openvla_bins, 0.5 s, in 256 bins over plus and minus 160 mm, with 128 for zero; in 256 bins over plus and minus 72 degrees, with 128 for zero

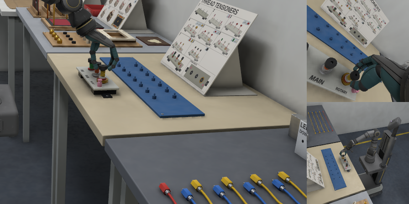R -154 -110 1557, -8 95 31, 99 4 12, 27, tips 8 20 104, 21 58 105, 5 60 106. Base. Camera 470, 8 -95 -31

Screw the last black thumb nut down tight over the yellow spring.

128 127 128 131 98 118 86 130 130 128 127 127 128 128 127 128 128 128 128
